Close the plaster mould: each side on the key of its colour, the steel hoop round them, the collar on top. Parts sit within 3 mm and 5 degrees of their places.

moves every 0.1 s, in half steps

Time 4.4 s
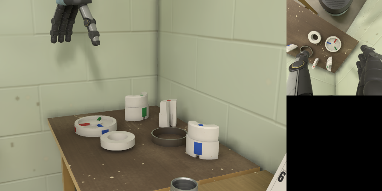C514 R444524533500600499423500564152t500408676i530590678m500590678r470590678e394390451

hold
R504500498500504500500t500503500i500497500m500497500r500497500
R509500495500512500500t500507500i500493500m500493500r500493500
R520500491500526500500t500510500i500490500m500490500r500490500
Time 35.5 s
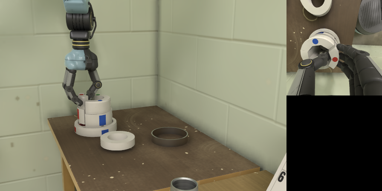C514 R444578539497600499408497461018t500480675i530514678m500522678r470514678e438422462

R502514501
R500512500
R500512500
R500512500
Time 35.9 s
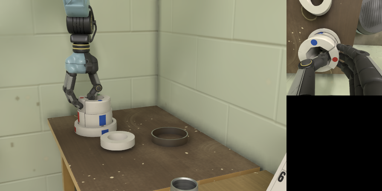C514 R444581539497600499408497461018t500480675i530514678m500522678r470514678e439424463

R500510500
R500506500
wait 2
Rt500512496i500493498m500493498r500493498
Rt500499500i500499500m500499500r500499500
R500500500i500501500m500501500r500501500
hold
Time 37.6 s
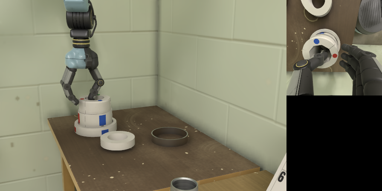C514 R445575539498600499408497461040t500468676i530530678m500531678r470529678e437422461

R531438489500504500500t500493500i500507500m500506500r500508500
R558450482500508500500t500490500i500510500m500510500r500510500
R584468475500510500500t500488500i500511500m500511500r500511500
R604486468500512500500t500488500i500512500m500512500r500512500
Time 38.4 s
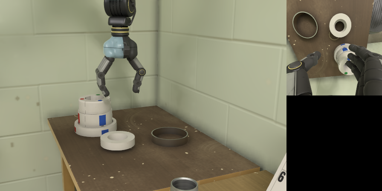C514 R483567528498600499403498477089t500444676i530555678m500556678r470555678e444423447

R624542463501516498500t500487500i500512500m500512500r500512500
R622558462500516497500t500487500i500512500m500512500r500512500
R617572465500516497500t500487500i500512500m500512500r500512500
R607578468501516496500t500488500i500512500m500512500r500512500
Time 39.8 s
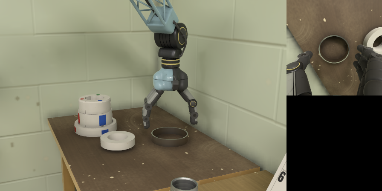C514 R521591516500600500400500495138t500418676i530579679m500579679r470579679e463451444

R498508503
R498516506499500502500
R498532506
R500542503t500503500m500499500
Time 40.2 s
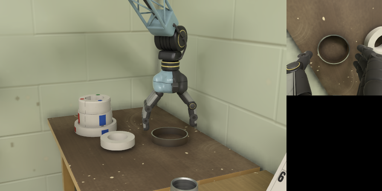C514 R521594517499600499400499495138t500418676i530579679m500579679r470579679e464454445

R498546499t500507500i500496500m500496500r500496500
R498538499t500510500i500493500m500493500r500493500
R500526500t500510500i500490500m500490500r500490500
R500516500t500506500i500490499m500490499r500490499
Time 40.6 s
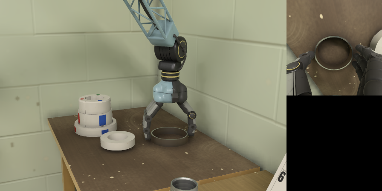C514 R521602517499600499400499495123t500426676i530572679m500572679r470573679e466459447

Rt500494500i500490500m500489500r500490500
Ri500489500m500502500r500490500
R500502500i500495500r500495500
Ri500496500r500496500
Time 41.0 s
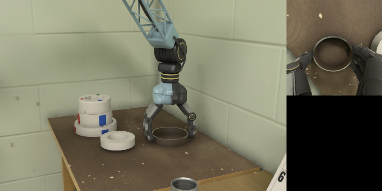C514 R521603517499600499400499495127t500421676i530561678m500571678r470562678e466459447

Ri500501500r500496500
Rt500507500i500499500m500499500r500500499
Rt500517501i500495500m500494501r500495500
Rt500528501i500489500m500488501r500490500
Rt500532501i500483500m500485502r500483500
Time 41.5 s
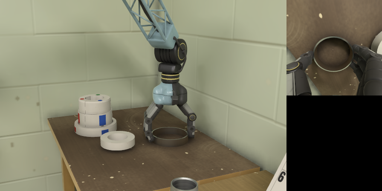C514 R521603517499600499400499495120t500426676i530562678m500569679r470562678e466459447

Ri500482500m500487501r500481500
Rt500531501i500479500m500485501r500479500
hold
Rt500531500i500480499
hold
R500494500
R500484500
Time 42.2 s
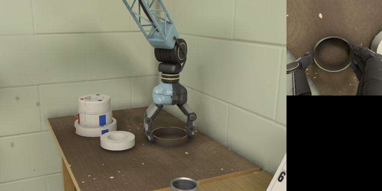C514 R521603517499600499400499495119t500426676i530561678m500568679r470561678e466459447

R493466502
R483446505
R464424513
R443404524
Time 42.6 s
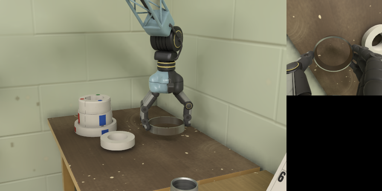C514 R516591519500600499400500495119t500426675i530561678m500568679r470561678e463451446

R420398533
R405400539
R396408540
R390414545
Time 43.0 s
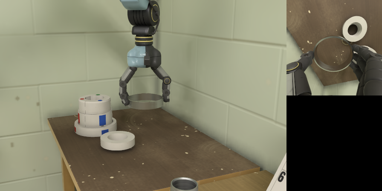C514 R497572526500600500400500495119t500426675i530561678m500568679r470561678e452433447

R384428546
R380444548
R377464548
R378482551
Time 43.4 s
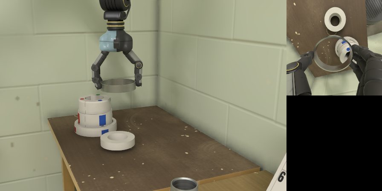C514 R473562536500600499400500495119t500426675i530561678m500568679r470561678e439420452

R388502544
R407516536
R433524526
R458522518
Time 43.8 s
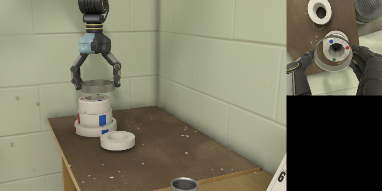C514 R456565543500600499400500495119t500426675i530561678m500568679r470561678e433417460

R477516510
hold
hold
hold
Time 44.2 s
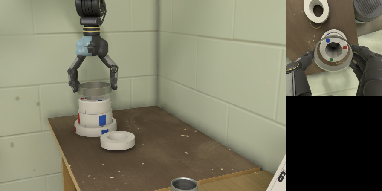C514 R454567543500600499400500495119t500426675i530561678m500568679r470561678e433418462

R500506500
R499512502500498503500e514514498
R499518502e517516501
R500520500e512514504
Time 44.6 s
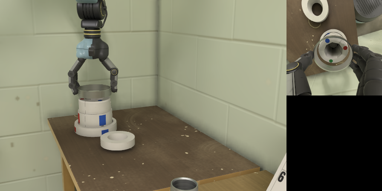C514 R454570544498600499400498494119t500426675i530561678m500568679r470561678e435420462

R498518499e507508508
R497516500e505508507
R500512500
R500512500
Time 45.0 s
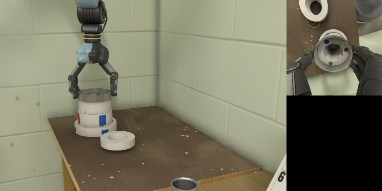C514 R454573544498600499400498494119t500426675i530561678m500568679r470561678e436422464

R500514500
R500518500
R500524500
R500526500
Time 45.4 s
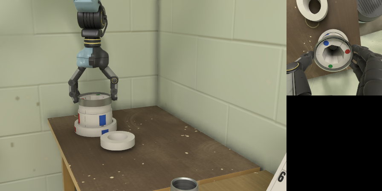C514 R454578544498600499400498494119t500426675i530561678m500568679r470561678e437424465

R500528500
R500526500
R498520499
R498516499
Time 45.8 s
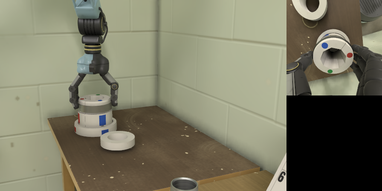C514 R454583544498600499400498494119t500426675i530561678m500568679r470561678e439427468

R500510500
R500506500t500533501m500488501
hold
hold
hold
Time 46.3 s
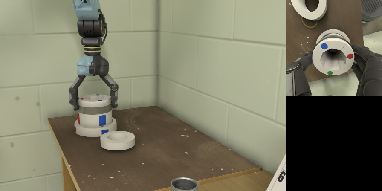C514 R454584544499600499400499494119t500426675i530561678m500568679r470561678e439427468

Rt500516501i500490500m500494500r500490500
Rt500499500i500499500m500500501r500500501
Ri500501500m500501500r500501500
hold
Rt500500501i500501500m500501500r500501500
R500500500i500501500m500501500r500501500
Rt500497500i500505500m500505500r500505500
Rt500495500i500513500m500509500r500512500
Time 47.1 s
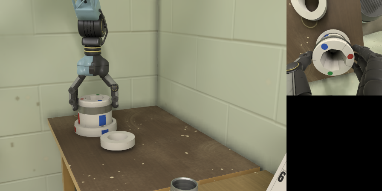C514 R454584544498600499400498494127t500422675i530565678m500572679r470565678e439428468

R500496500t500494500i500515500m500512500r500514500
R500488500i500512500m500510499r500512500
R501472498t500499501m500505500
R501454498m500500499
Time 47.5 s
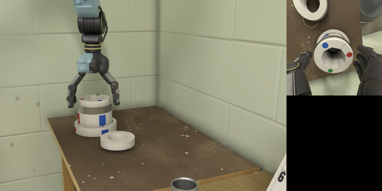C514 R454580544498600499400498494143t500417676i530579678m500583678r470579678e439426467

R506436489t500507501i500496500m500497500r500496500
R514422476t500507500m500494500
R526420454t500505500i500495500
R541434433500500500500m500496500r500497500
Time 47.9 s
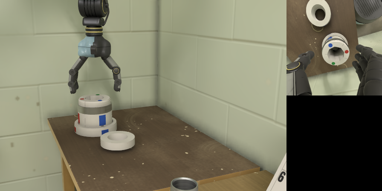C514 R458565537499600500400499494131t500424676i530575678m500578678r470575678e435417458

R550462415m500496500
R561498400500502500500t500499500i500499500m500499500r500499500
R564530397t500508502i500494501m500495501r500495501
R561558400500500497500t500500499i500499500m500498500r500500499
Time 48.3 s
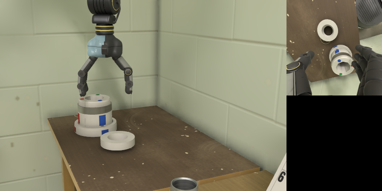C514 R470566518499600500400499495125t500426677i530572679m500574679r470572679e436414444

R552574411t500505500i500497500m500497500r500498500
R540586430t500497498i500503499m500500499r500502499
R530584452t500498500
R517574475t500497500
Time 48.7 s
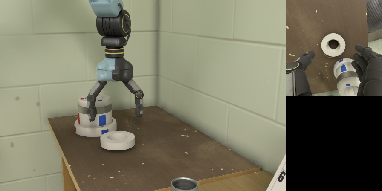C514 R478583505499600500400499495125t500425676i530573678m500573678r470573678e444421440

R506554489t500499500i500501500r500501500
R501536496
R500520500
hold
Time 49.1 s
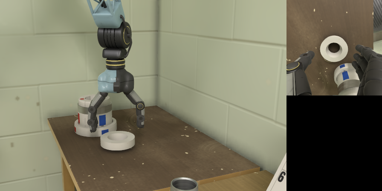C514 R478590504500600500400500494125t500425676i530574678m500573678r470574678e447426443

hold
hold
hold
R499504502
R497512500499500502500
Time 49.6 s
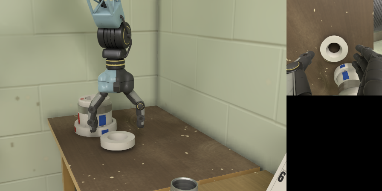C514 R478590504500600500400500495125t500425676i530574678m500573678r470574678e447426443

R497522500
R499532502
R499538502
R499538502t500502500i500498500m500498500r500498500
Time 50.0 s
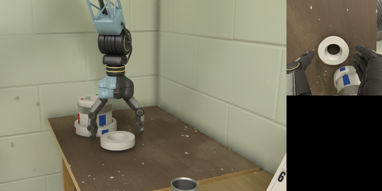C514 R478595504499600499400499495125t500425676i530574678m500573678r470574678e450430446

R501532498t500506500i500494500m500494500r500494500
R500526500t500509500i500491500m500491500r500491500
R500516500t500511500i500489500m500489500r500489500
R500510500i500489500m500489500r500489500
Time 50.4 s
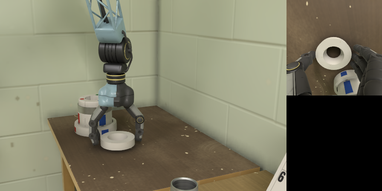C514 R478601504499600499400499495110t500431676i530565678m500565678r470565678e452433448

Rt500494500i500488500m500489500r500488500
Rt500493500i500488500m500500501r500488500
R500502500i500494500r500495500
Ri500495500r500495500
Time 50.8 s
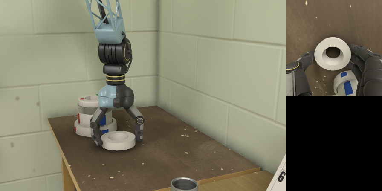C514 R477602504499600499400499495113t500427676i530553678m500563678r470553678e452434448

Rt500510500i500498500m500496500r500498500
Rt500522501i500492500m500489500r500492500
Rt500532499i500488499m500484499r500488499
Rt500532499i500484499m500485500r500484499
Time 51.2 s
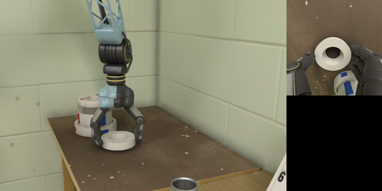C514 R478602504499600499400499495106t500431676i530553678m500560678r470553678e452434448

Rt500533498i500481498m500482499r500481498
Ri500480498
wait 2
R500492500
R500480500
R500460500
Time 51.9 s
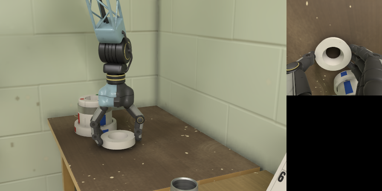C514 R478600504499600499400499495105t500432675i530553678m500560678r470552678e452433448

R498442499
R500420500
R497408500e468450457
R494398511
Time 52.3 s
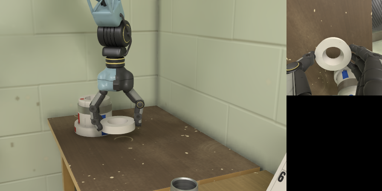C514 R477586504500600499400500495105t500432675i530553678m500560678r470552678e446424442

R487400520
R475406544
R463416563
R451434584
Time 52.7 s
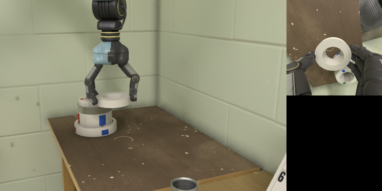C514 R473567512500600499400500495105t500432675i530553678m500560678r470552678e437414440

R443454598
R438476604
R439492602500500503500
R448510589
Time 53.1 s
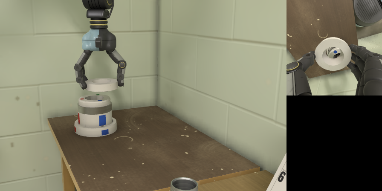C514 R461561532499600499400499495105t500432675i530553678m500560678r470552678e433413451

R457522573
R471524549
R482518529
R493508512
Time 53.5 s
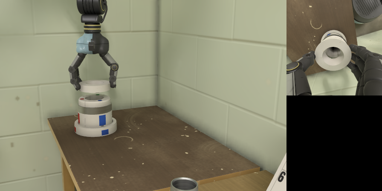C514 R454565543498600499400498495105t500432675i530553678m500560678r470552678e433417460

hold
R500500500
hold
hold
R500504500
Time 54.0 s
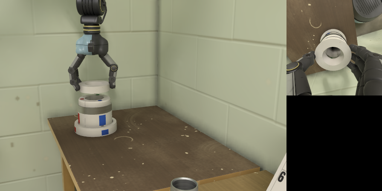C514 R454566544498600499400498495105t500432675i530553678m500560678r470552678e434418461

R500510500
R500518500
R500520500
R500518500
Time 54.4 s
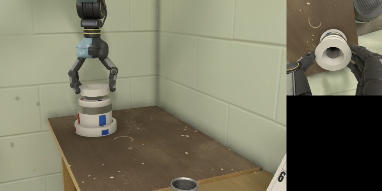C514 R454569544498600499400498495105t500432675i530553678m500560678r470552678e435420462

R499512502
R499510502
R500510500
R500512500
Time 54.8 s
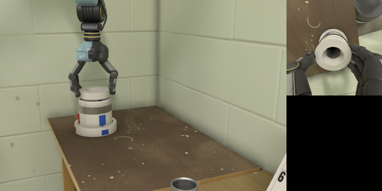C514 R454572544498600499400498495105t500432675i530553678m500560678r470552678e436421464

R500512500
R500508500
hold
hold
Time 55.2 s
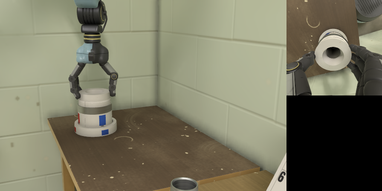C514 R454573544498600499400498495107t500431675i530553678m500561678r470553678e436422464

Rt500517501i500490500m500491500r500490500
R501500498t500499500i500499500m500499500r500499500
Ri500501500m500501500r500501500
hold
Rt500501500i500501500m500501500r500501500
Rt500499500i500501500m500501500r500501500
Rt500496500i500505500m500505500r500505500
Rt500495500i500513500m500509500r500513500
R498494499t500494500i500516500m500511500r500518500
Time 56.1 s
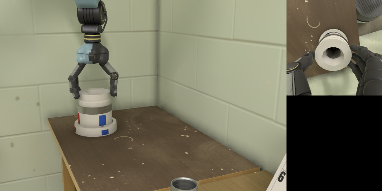C514 R454573544498600499400498495116t500427675i530559678m500566678r470559678e436422464

R498486499501500498500t500493501i500515500m500510500r500515500
R500470500502500497500t500496501i500508500m500506500
R500454500t500500501m500502500r500503500
R500436500t500503500m500499500
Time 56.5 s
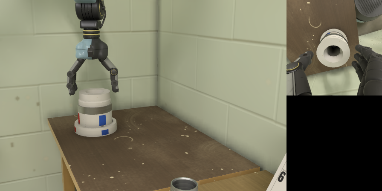C514 R454568544500600500400500495131t500422676i530573678m500575678r470573678e433418462

R498424499m500498500
R500426500
R499436502
R500454500
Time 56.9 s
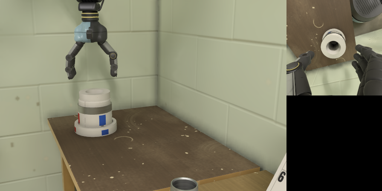C514 R454553544500600501400500495126t500424676i530573678m500574678r470574678e428411456

R500470500
R500486500
hold
hold
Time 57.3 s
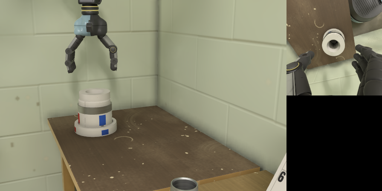C514 R454549544500600500400500495126t500424676i530573678m500574678r470574678e427410455

hold
hold
hold
hold
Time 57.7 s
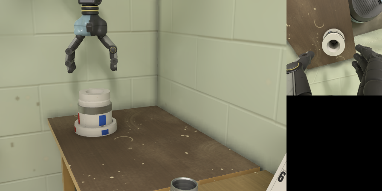C514 R454550544500600500400500495126t500424676i530573678m500574678r470574678e427410455

hold
hold
hold
hold
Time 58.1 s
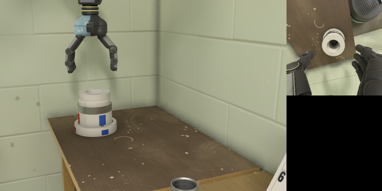C514 R454550544500600500400500495126t500424676i530573678m500574678r470574678e427410455

done
